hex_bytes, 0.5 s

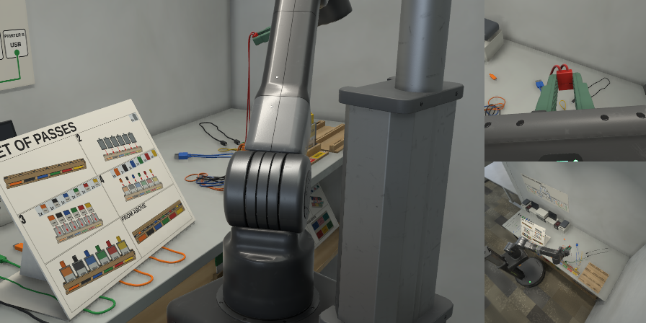R 47 152 1559, -80 39 46, 32 -37 87, 20. Base. Camera 1413, 0 31 95, 100 0 0

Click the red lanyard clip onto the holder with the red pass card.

20D8517DD78B9B1A28FE6800800800
